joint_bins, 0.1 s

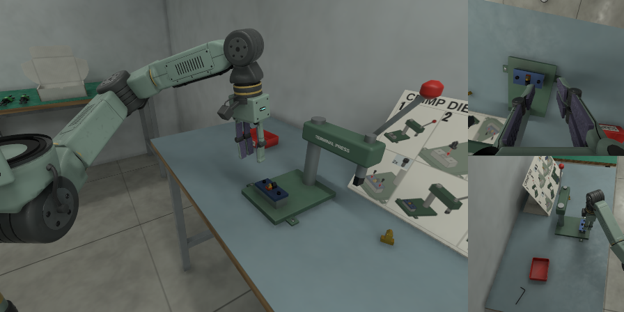R joints -39 105 67 106 71 102 115, 658 -144 136, 7 -8 -99, 14 99 -7, 40. Torso joints 537. Base. Camera 211 -467 416, 67 58 -47, 65 -76 -1

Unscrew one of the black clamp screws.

135 130 133 122 128 132 154 85 127 128 128 128
